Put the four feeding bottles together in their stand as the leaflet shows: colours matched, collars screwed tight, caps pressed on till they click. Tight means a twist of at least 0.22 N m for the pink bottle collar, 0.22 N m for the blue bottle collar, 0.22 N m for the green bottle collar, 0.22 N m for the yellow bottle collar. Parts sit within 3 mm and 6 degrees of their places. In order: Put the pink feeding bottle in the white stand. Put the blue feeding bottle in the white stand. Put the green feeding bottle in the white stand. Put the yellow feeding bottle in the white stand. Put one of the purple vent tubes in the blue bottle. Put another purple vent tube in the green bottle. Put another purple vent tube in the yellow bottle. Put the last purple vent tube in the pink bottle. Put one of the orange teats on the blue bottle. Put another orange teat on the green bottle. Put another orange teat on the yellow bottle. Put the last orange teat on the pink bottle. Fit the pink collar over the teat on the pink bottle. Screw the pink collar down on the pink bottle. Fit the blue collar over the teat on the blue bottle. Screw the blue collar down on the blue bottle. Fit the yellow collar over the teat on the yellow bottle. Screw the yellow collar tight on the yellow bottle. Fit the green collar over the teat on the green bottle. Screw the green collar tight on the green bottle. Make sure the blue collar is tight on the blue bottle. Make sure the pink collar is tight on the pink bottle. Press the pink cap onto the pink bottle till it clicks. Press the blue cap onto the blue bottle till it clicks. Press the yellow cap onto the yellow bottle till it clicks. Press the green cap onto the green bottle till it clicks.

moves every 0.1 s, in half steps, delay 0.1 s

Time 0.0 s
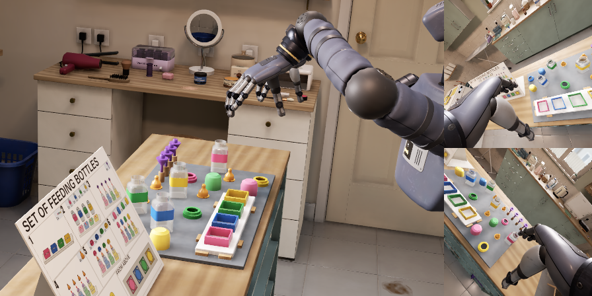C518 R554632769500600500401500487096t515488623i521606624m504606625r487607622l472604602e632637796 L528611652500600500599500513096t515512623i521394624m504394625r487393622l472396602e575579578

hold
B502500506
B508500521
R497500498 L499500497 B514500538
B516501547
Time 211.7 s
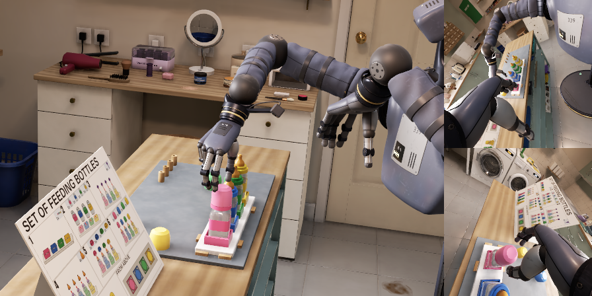C518 R509652647500600500447500416061t514509624i524584626m505584626r490541560l478540554e542595745 L572611589499600500536500407096t515512623i521394624m504394625r487393622l472396602e627607523

R425530530500506500500l500500502e496518502
R415544535500506500500r500501503l500500502e494524498
R412544536500506500500r500500502e492530495
R412544536500508500500r500500502e489536491
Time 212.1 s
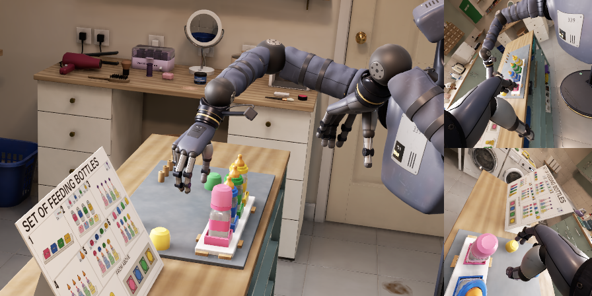C518 R491660655500600500443500418062t514508624i524585626m506585626r490541564l478539558e541600745 L572611589500600500536500407096t515512623i521394624m504394625r487393622l472396602e627607523

R412544536499508502500l500500502e487536484
R411544537499508502500r500499501e485536478
R411544537502508501500e485536471
R412544536502506501500e484538463
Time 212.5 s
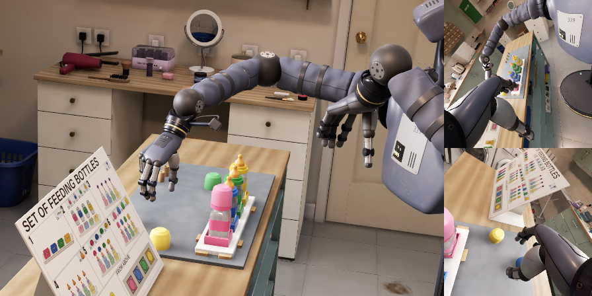C518 R471669663501600500438500422062t514508624i524585626m506585626r490540566l478539559e538608740 L572611589499600500536500407096t515512623i521394624m504394625r487393622l472396602e627607523

R416542533499506502500l501500500e485540461
R432532527499506502500
R451522520
R475510510501502503500
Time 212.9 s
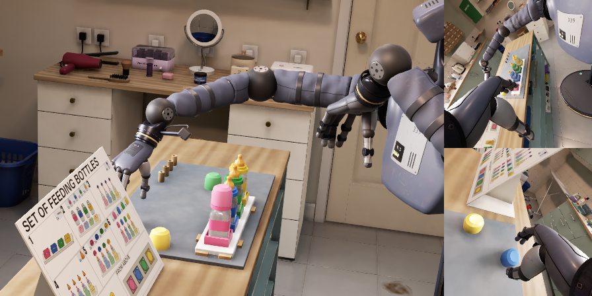C518 R456677669501600500435500424062t514508624i524585626m506585626r490540566l479539559e535616732 L572611589500600500536500407096t515512623i521394624m504394625r487393622l472396602e627607523

hold
hold
R502500501
R502504501t501504500i500496500m500496500
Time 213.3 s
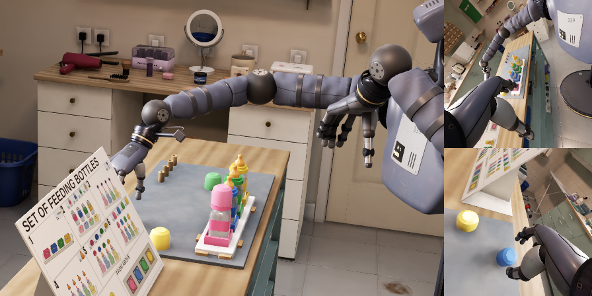C518 R455677669500600500435500424062t514508624i524585626m506585626r490540566l479539559e535616732 L572611589500600500536500407096t515512623i521394624m504394625r487393622l472396602e627607523

R500520500t501505500i500495500m500495500
R502538501t500505500m500495500
R502544501t500504500i500495500m500495500
R502540501t500504500i500495500m500495500
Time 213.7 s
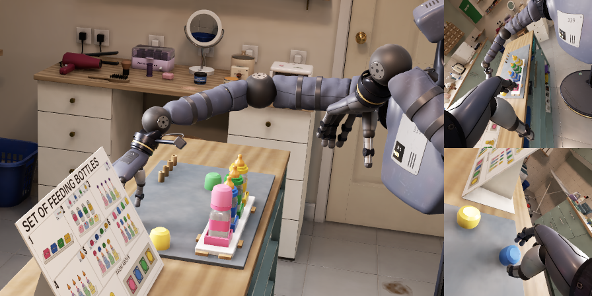C518 R456684669500600500435500424050t515514624i524579626m506579626r490540566l479539559e535620731 L572611589500600500536500407096t515512623i521394624m504394625r487393622l472396602e627607523

R500524500t500504500i500495500m500495500
R500508500t500504500i500495500m500495500
R501500498t500499500i500494500m500494500
Rt500505499i500497499m500497499
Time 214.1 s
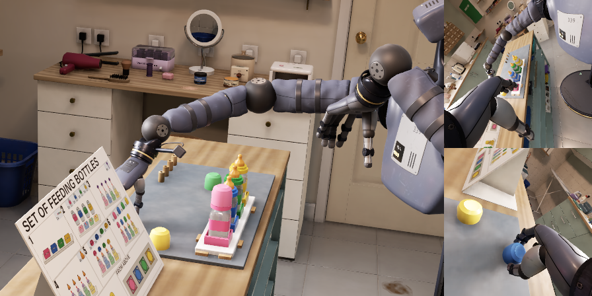C518 R456687669499600500435500424044t515515625i524574626m506574626r490540566l479539559e535622730 L572611589500600500536500407096t515512623i521394624m504394625r487393622l472396602e627607523

Rt501518497i499494498m500494497r500501498l500500498
Rt503529493i499490497m500490496r500500497
R500496500t503529493i498487498m500488496r500500497l501500497
R504476501t503529493i498485497m499486496r500500497
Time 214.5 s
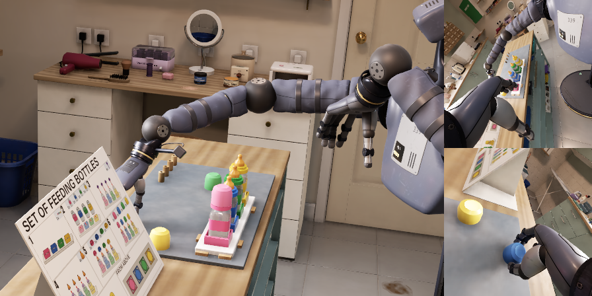C518 R456687669500600500435500424040t515519624i524574625m507573625r490540563l479539557e535622731 L572611589500600500536500407096t515512623i521394624m504394625r487393622l472396602e627607523

R514452500t502528493m499485496r500500497l501500498e501462520
R543438500r500500497l500500498e510446547
R570434498r500500497l500500498
R585438498
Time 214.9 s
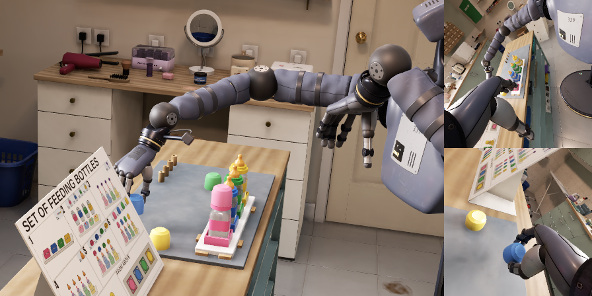C518 R464675669499600500435499424039t515519624i523573625m506573625r490540560l479540554e538612740 L572611589500600500536500407096t515512623i521394624m504394625r487393622l472396602e627607523

R590440497r500501497l500501498
R593444496
R593446496e530458546
R593444496r499501499l500501499
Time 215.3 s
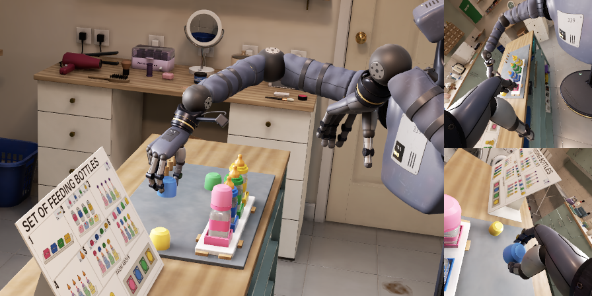C518 R484663668499600500435499424039t515519624i523573625m506573625r491541557l479540552e545602753 L572611589500600500536500407096t515512623i521394624m504394625r487393622l472396602e627607523

R593444496
R590444497
R589446496r500502499l500501499
R583452497e525472524
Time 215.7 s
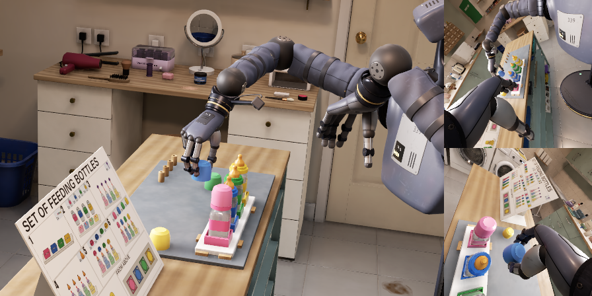C518 R505650667499600500435499424039t515519624i523573625m506573625r490542556l478542551e551597761 L572611589500600500536500407096t515512623i521394624m504394625r487393622l472396602e627607523

R573464498501498498500
R550492497
R527516499
R510518499
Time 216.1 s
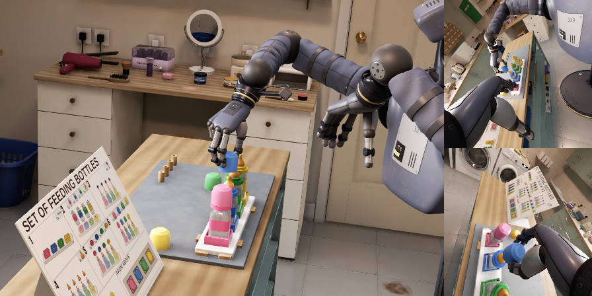C518 R516648667499600500436499424039t515519624i523573625m506573625r490543556l478542551e554595763 L572611589500600500536500407096t515512623i521394624m504394625r487393622l472396602e627607523

R502506501499500497500
R500500500
hold
R501502498
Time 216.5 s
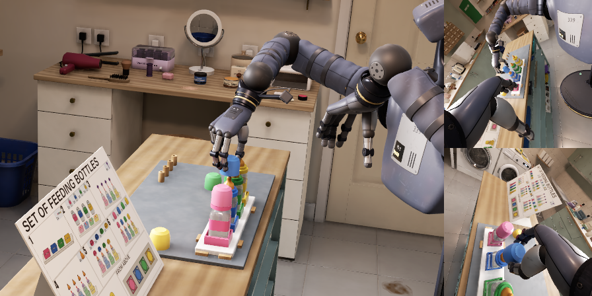C518 R517649667500600500436500424039t515519624i523573625m506573625r490543556l478542551e554595763 L572611589500600500536500407096t515512623i521394624m504394625r487393622l472396602e627607523

R500520500
R500538500
R500548500
R500548500
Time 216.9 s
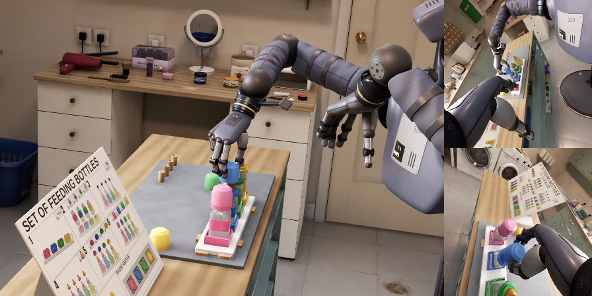C518 R517656667500600500435500424040t515519624i523573625m506573625r490543556l478542551e553598763 L572611589500600500536500407096t515512623i521394624m504394625r487393622l472396602e627607523

R500540500
R500528500
R502520501
hold
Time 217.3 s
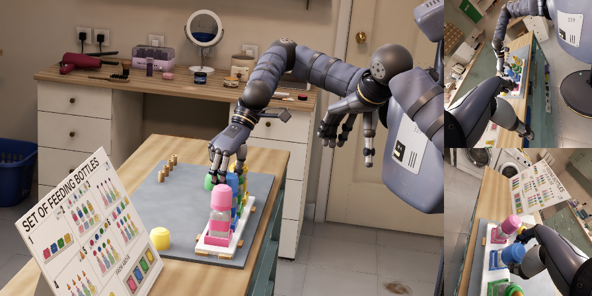C518 R517660667499600499435499424040t515518624i523573625m506573625r490543556l478542551e552600763 L572611589499600500536500407096t515512623i521394624m504394625r487393622l472396602e627607523

hold
R502506501
R502494501e503488499
R500488500500500500500
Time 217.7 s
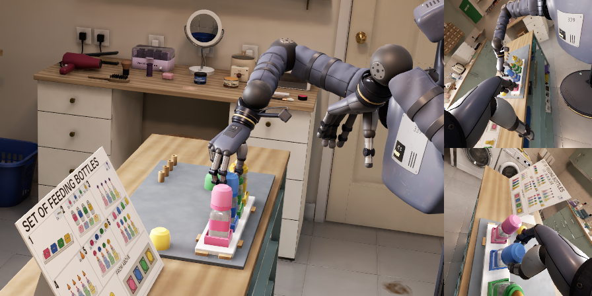C518 R517660667500600500435500424040t515518624i523573625m506573625r490543556l478542551e552599763 L572611589500600500536500407096t515512623i521394624m504394625r487393622l472396602e627607523

R500484500
R502488501
hold
hold
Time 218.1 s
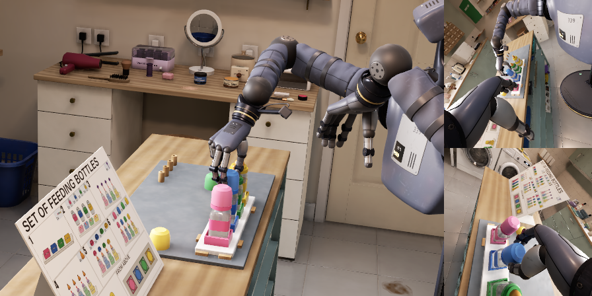C518 R517658667500600500435500424040t515518624i523573625m506573625r490543556l478542551e553598763 L572611589500600500536500407096t515512623i521394624m504394625r487393622l472396602e627607523

hold
R500506500
R500512500t501522495i499489498m500490497
R500510500500498500500t500508499i500496499m500496499
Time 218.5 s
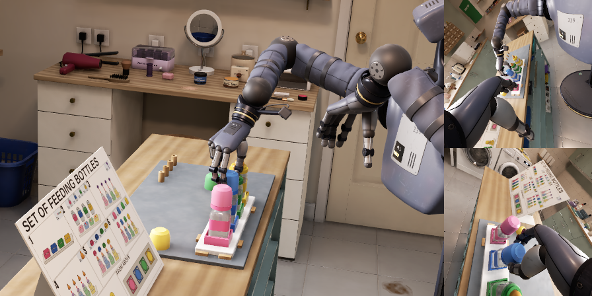C518 R517659667500600500435500424041t515518624i524573625m506573625r490543556l478542551e552599763 L572611589500600500536500407096t515512623i521394624m504394625r487393622l472396602e627607523

Rt500499500i500501500m500501500
Rt500498500i500502500m500502500
R500494500t501500500i500501500m500501500
R502476501t500499500i500502500m500501500
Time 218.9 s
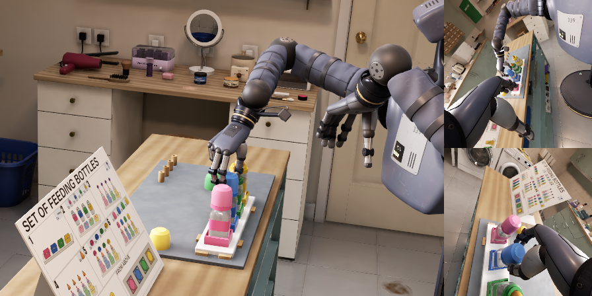C518 R516659667500600500436500423045t515515624i524576625m506575626r490543556l478542551e552599763 L572611589500600500536500407096t515512623i521394624m504394625r487393622l472396602e627607523

R498458499500502500500t500494500i500506500m500507500r500499501l500499501
R488450492500504500500t500492500i500509500m500510500r500499502l501498504
R474456481500506500500t500494500r500498506l500499503
R449480464500510500500t500498500r500499504l501498505
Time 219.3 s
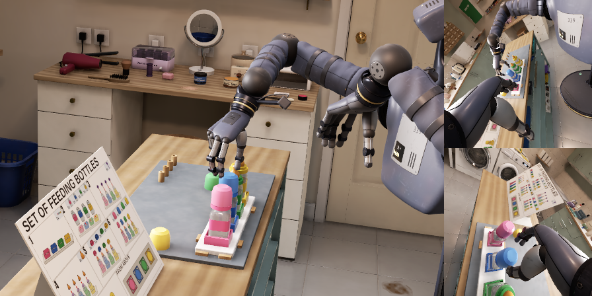C518 R514649665500600500434499425061t515508624i524584625m506584626r490542559l478541554e552595761 L572611589499600500536500407096t515512623i521394624m504394625r487393622l472396602e627607523

R427508450500512500500r500499507l500500503e459486435
R416522445500514500500m501500500l500500503
R416526445502516501500r500499503l500500502
R416526445502516501500r500500501
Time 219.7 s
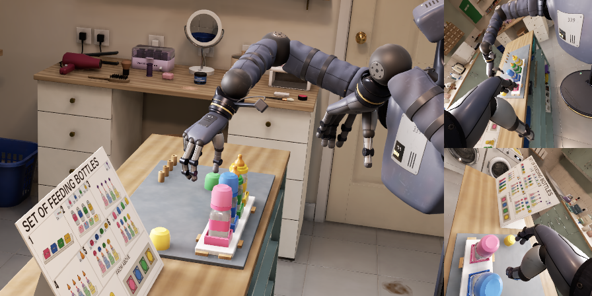C518 R497653653500600500426501432062t515508624i524585625m506585626r490540565l478540558e542594745 L572611589500600500536500407096t515512623i521394624m504394625r487393622l472396602e627607523

R418526446499516502500
R426534452499514502500l501500501e473516425
R440546461499512502500
R462568475499508502500
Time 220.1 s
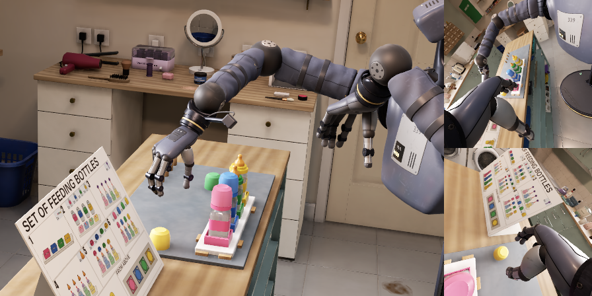C518 R481660643501600500420501440062t515508624i524585625m507585626r490540566l479540559e536598729 L572611589500600500536500407096t515512623i521394624m504394625r487393622l472396602e627607523

R482586488l500499501
R494578498
R499556502e495524492
R500530500e499508497
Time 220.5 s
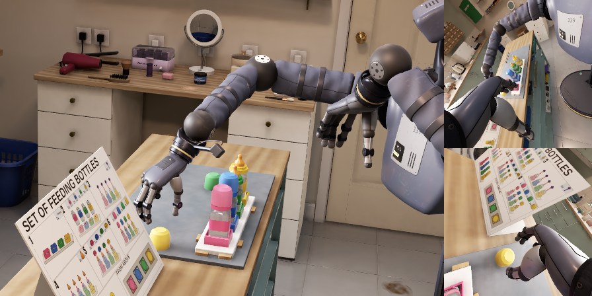C518 R478676641501600500419500441062t515508624i524585625m507585626r490540566l479539560e534606725 L572611589500600500536500407096t515512623i521394624m504394625r487393622l472396602e627607523

R500510500
hold
hold
hold
hold
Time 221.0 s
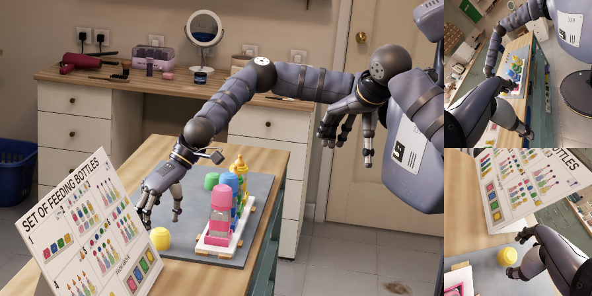C518 R478677641500600500419500441062t515508624i524585625m507585626r490540566l479539560e534607725 L572611589500600500536500407096t515512623i521394624m504394625r487393622l472396602e627607523

R500518500t500505500i500495500m500495500
R500538500
R500548500t500505500i500495500m500495500
R500542500502502501500t500504500i500495500m500494500
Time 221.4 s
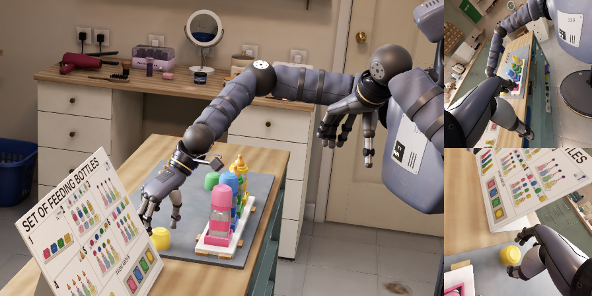C518 R478684641500600500419500441052t515513624i524580625m507580626r490540566l479539560e534611724 L572611589500600500536500407096t515512623i521394624m504394625r487393622l472396602e627607523

R502524501t500504500i500495500m500494500
Rt500504500i500495500m500494500
Rt500504500i500495500m500494500
Rt500499500i500495500m500499499
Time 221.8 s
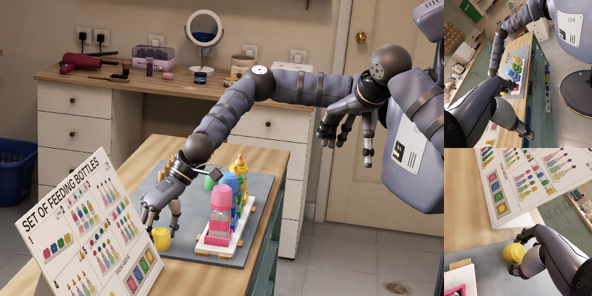C518 R478687641500600501418500442044t515515625i524574625m507574626r490540566l479539560e533612723 L572611589500600500536500407096t515512623i521394624m504394625r487393622l472396602e627607523

Rt501506499i499498499m500497498l500500499
Rt502519497i499494499m499492498r500500498l500501498
R500496500t502529493i499489497m499488496r500500497l501500497
R503476502t502529493i499487497m499487496r500500497l501501497
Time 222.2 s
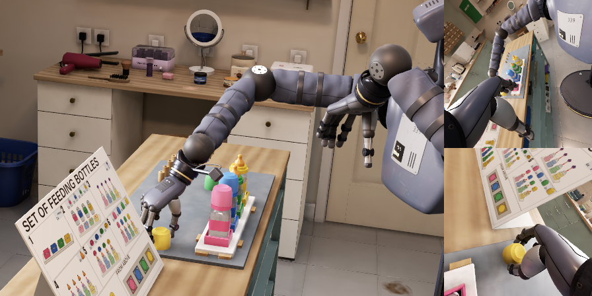C518 R478687641500600501418500442041t515518624i524574625m506573625r490540564l479539558e533612723 L572611589500600500536500407096t515512623i521394624m504394625r487393622l472396602e627607523

R508452510500498500500t502529493i498485497m500484495r500500497e506466520
R521436530500496500500r500500497l501500498
R537432553500492500500r500500497l500500498
R548438569498490499500t502529492r500500497l500500498
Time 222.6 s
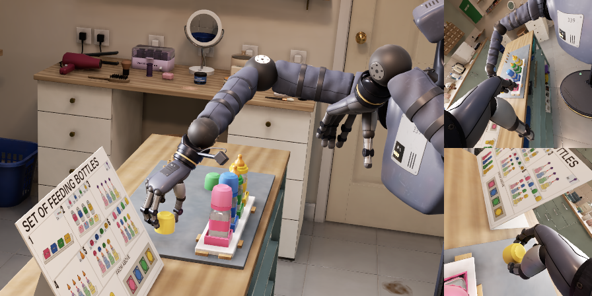C518 R483674648499600500420500439039t515518624i523572625m506572625r490540560l479540555e536604733 L572611589500600500536500407096t515512623i521394624m504394625r487393622l472396602e627607523

R552448577498490499500
R556452579501490498500m499486495r500501497l500501498e543474591
R556454579501490498500e550476588
R556454579501490498500
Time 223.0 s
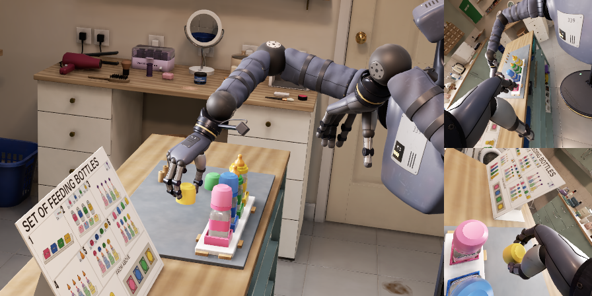C518 R494663665499600500425499434039t515518624i523573625m506572625r490541557l479541552e546599753 L572611589500600500536500407096t515512623i521394624m504394625r487393622l472396602e627607523

R557454581501488498500r499501499l500501499
R557454581501488498500
R556454579499490497500
R556454579499490497500r500502499
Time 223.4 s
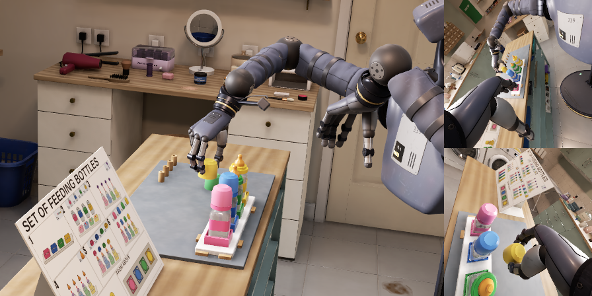C518 R507653682499600500431499428039t515518624i523573625m506572625r490542556l478542551e560600772 L572611589500600500536500407096t515512623i521394624m504394625r487393622l472396602e627607523

R556454579501488498500
R556454579501488498500
R554458578501490498500
R548478569501490498500
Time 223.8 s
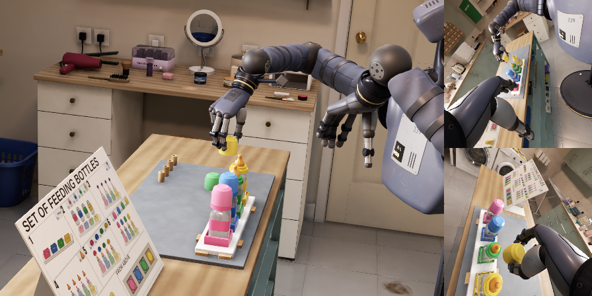C518 R519643700499600499437499423039t515518624i523573625m506572625r490543556l478542551e578606785 L572611589500600500536500407096t515512623i521394624m504394625r487393622l472396602e627607523

R539502557502492497500
R524524537
R511538517501498498500
R503528507t501528492
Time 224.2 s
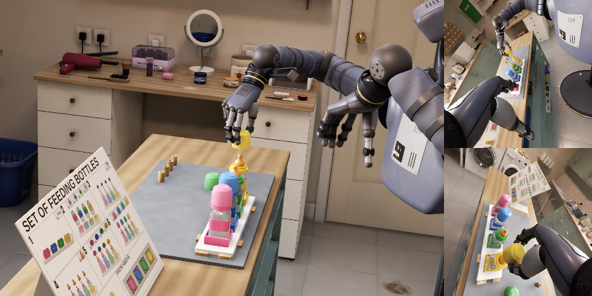C518 R525647708500600500440500420039t515518624i523573625m506572625r490543556l478542551e587612789 L572611589500600500536500407096t515512623i521394624m504394625r487393622l472396602e627607523

hold
hold
R501500498
R500504500
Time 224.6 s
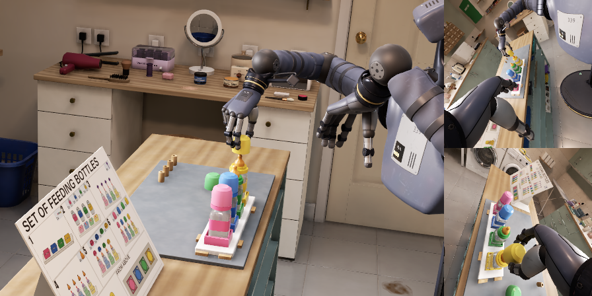C518 R525648708500600500440500420039t514518624i523573625m506572625r490543556l478542551e588612789 L572611589500600500536500407096t515512623i521394624m504394625r487393622l472396602e627607523

R497522501
R496540499
R498546499
R500546500
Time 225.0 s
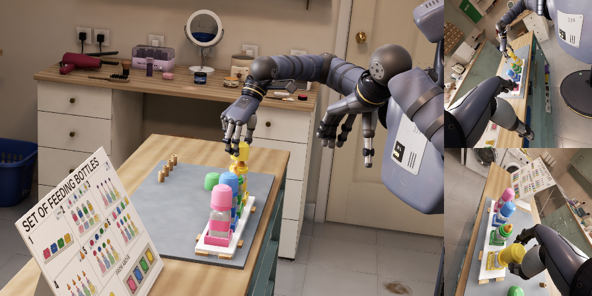C518 R524656708500600500440500420040t514518624i523573625m506572625r490543556l478542551e588613789 L572611589500600500536500407096t515512623i521394624m504394625r487393622l472396602e627607523

R500538500
R500528500
R502520501
Ri499487497m500487497
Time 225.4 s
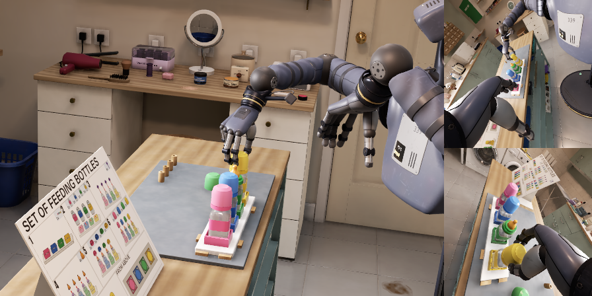C518 R524660708499600500440499420040t513517624i523572625m505572625r490543556l478542551e588614790 L572611589499600500536500407096t515512623i521394624m504394625r487393622l472396602e627607523

hold
Rt504530493m500486496
R500514500
R500506500
R499496502
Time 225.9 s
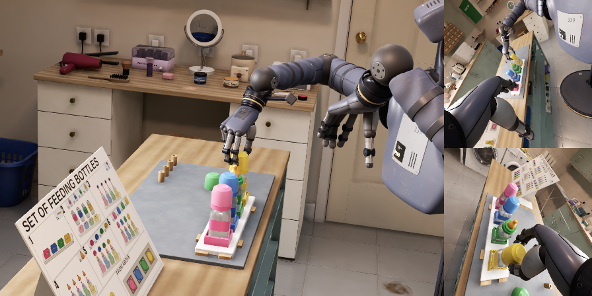C518 R524660708499600500440500420040t513517624i523572625m505572625r490543556l478542551e588614790 L572611589499600500536500407096t515512623i521394624m504394625r487393622l472396602e627607523

R500490500
R500484500
hold
hold
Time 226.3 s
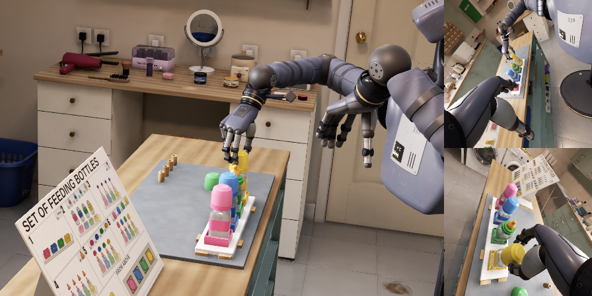C518 R524658708500600500440500420040t514517624i524572625m506572625r490543556l478542551e588614790 L572611589500600500536500407096t515512623i521394624m504394625r487393622l472396602e627607523

hold
hold
R500506500
R500512500t502523496i499489498m500489497
